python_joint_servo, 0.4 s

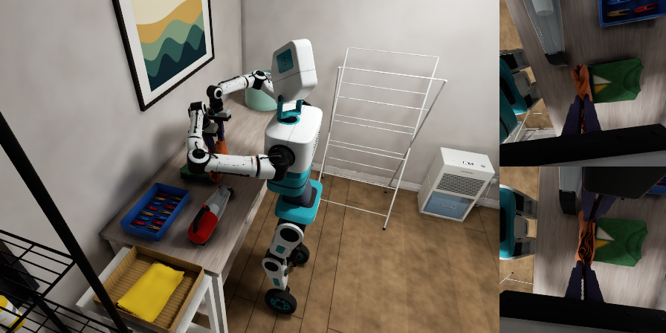R joints 111 20 -95 88 114 -93 -22, 439 -52 234, -8 3 -100, 100 1 -8, 5. L joints 100 29 -81 94 109 -93 -21, 439 58 234, -8 -21 -97, 100 1 -9, 6. Torso joints 400. Base. Camera -179 1152 1111, 28 -73 -62, -94 -35 0
right.servo_j([1.931, 0.352, -1.651, 1.539, 1.992, -1.631, -0.390])
right.gripper.move(0.005)
left.servo_j([1.748, 0.503, -1.422, 1.636, 1.904, -1.626, -0.362])
left.gripper.move(0.006)
torso.move(0.400)
base.move(0.000, 0.000, 0.000)

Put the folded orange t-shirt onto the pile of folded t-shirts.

right.servo_j([1.897, 0.302, -1.663, 1.383, 2.003, -1.671, -0.489])
right.gripper.move(0.000)
left.servo_j([1.725, 0.451, -1.428, 1.488, 1.910, -1.660, -0.450])
left.gripper.move(0.005)
